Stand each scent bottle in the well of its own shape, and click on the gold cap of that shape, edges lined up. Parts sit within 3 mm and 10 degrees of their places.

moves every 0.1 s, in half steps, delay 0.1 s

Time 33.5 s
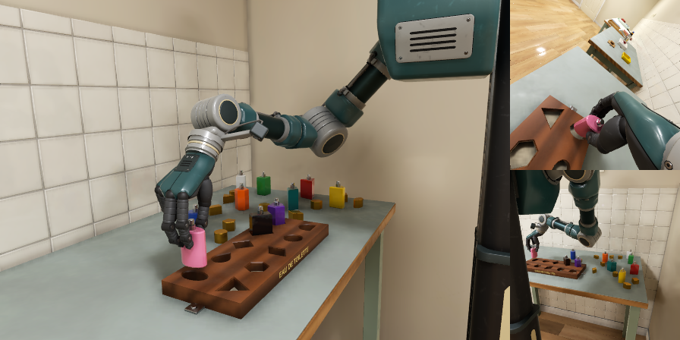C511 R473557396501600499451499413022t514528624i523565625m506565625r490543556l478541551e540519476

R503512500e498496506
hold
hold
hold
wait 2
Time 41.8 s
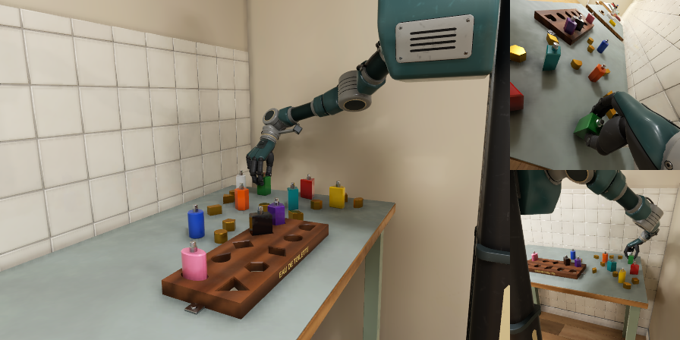C511 R504568558501600500443500418028t515525624i523568625m506568625r491541562l479539556e573495529

Rr499500497l501501498
R501496496r499500497l501501498
R501476496
R500448494r500501497l500500498
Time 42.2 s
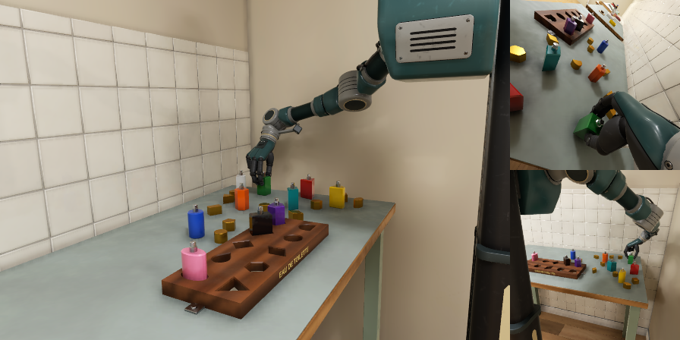C511 R504567558501600499443500418028t515524624i524568625m506567626r490541559l479540554e573495529

R500418484502504501500
R499402467499508502500e557470523
R496406444499512502500t502529491r500501499l500501499
R492422421500512500500
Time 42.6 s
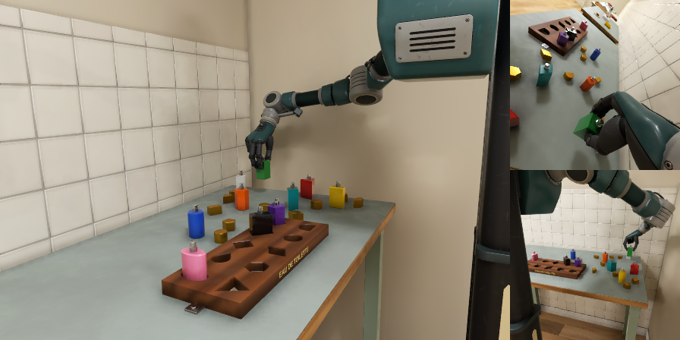C511 R503551553500600500440500420028t515524624i524568625m506567626r490541557l479540552e582491533

R490448401500514500500
R490466393500514500500
R488482389498516499500
R488492389497518500500
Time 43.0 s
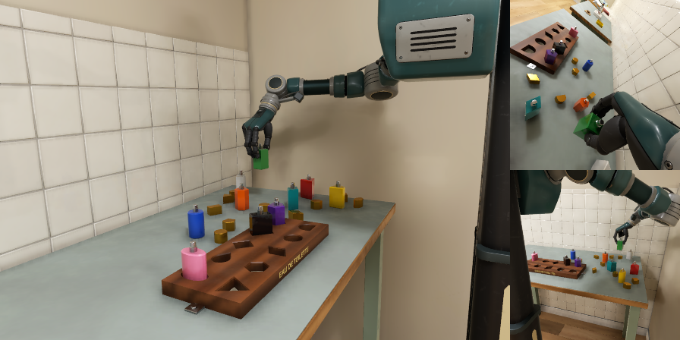C511 R501541533501600500432501427028t515525624i524568625m506568626r490542556l478541551e594488535

R489500387499518502500e517502499
R491500386500518500500
R491498386500518500500
R488498386497518500500
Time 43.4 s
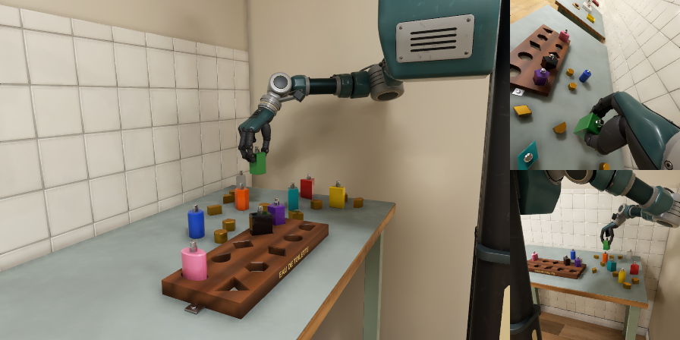C511 R499540510501600500423501436028t515525624i524568625m506568626r490542556l478541551e597488535

R488498386497520500500
R488498386500520500500
R491500386500518500500
R491500386500518500500
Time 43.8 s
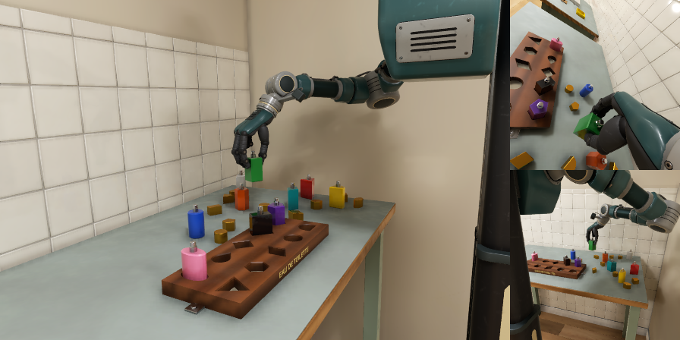C511 R497540486501600500415500448028t515525624i524568625m506568626r490542556l478541551e592494533

R491500386498518499500
R489498387500518500500
R489500387500518500500
R489502387500516500500
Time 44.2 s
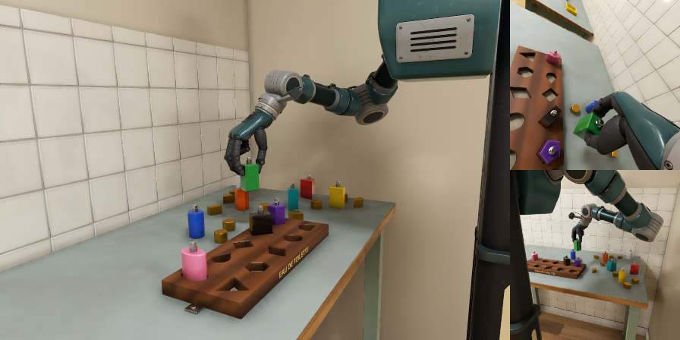C511 R494540459501600499408500461028t515525624i524568625m506568626r490542556l478541551e578508522

R489510387500514500500
R491522391500514500500
R492542403500512500500
R494556418500510500500
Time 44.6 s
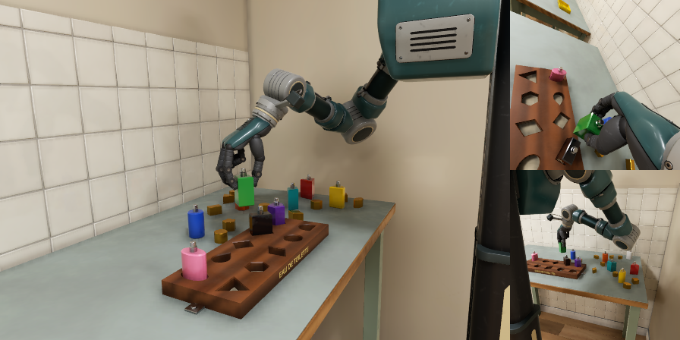C511 R492543439501600499405500470028t515525624i524568625m506568626r490542556l478541551e568517511

R498562448
R500558473500504500500
R499544492e508508494
R501528496
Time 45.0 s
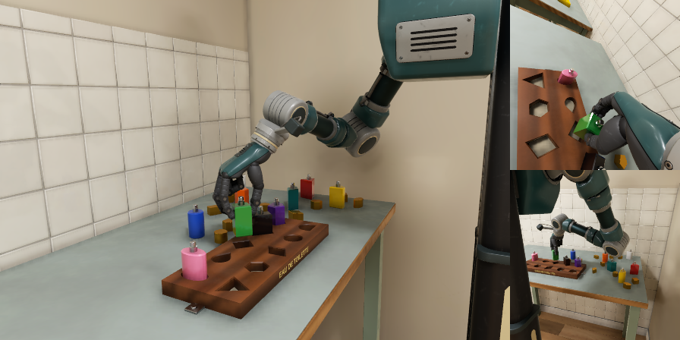C511 R492556430501600499403501474028t515525624i524568625m506568626r490542556l478541551e567524500

R500512500
hold
hold
hold
R501508498
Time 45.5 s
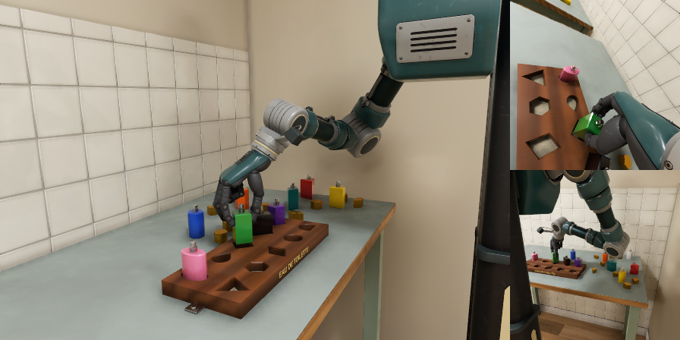C511 R492558430501600499403500474028t515525624i524568625m506568626r490542556l478541551e567524500

R501518498503498500500
R503524497
R501524496502498501500
R500520497
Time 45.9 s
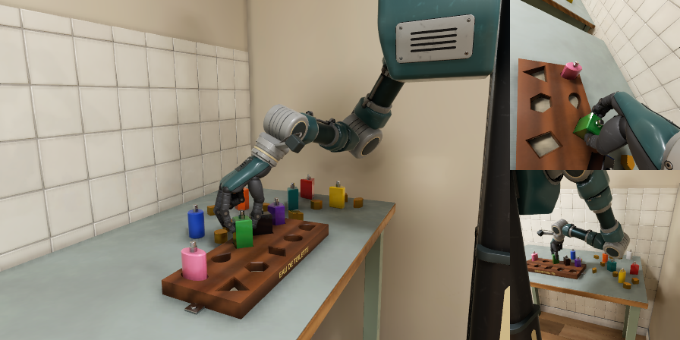C511 R492562430501600500404501473028t515525624i524568625m506568626r490542556l478541551e568525500

R498514499
R500506497
hold
hold
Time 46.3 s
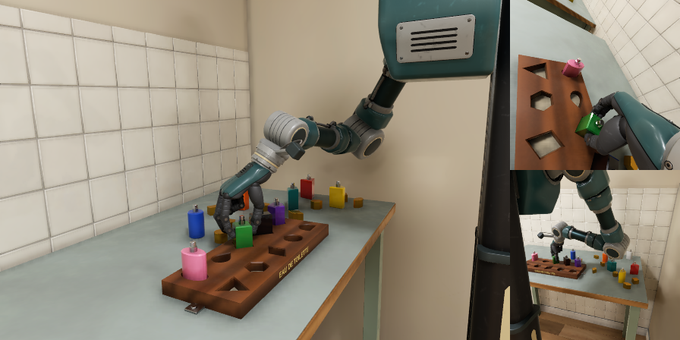C511 R491565430500600500404500473028t515524624i524568626m507567626r490542556l478541551e569526499

Rt502522494i499490498m500489496r500501499
Rt500508499i500497500m500496499r500501500
Rt500499500i500501500m500501500r500499500
R501498498t500499500i500501500r500499500
R502480501t500499500i500502500m500502500
R501460508t500501500i500500499m500500499
R498440533500506500500t500498500i500503500m500503500
R499436562500514500500t500493499i500507500m500507500r500499504l501498502
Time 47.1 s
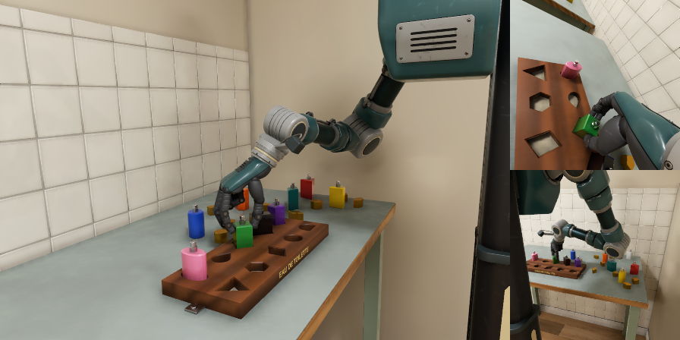C511 R491561431500600500404500473033t515521625i524570626m506570626r490542556l478541551e568525501

R498450588500518500500t500494499i500506500r500499503l500498505
R497470601500520500500t500497500r500499507l500499504e531464556
R495486607500522500500i500501500l500500503
R495492610500524500500r500499503
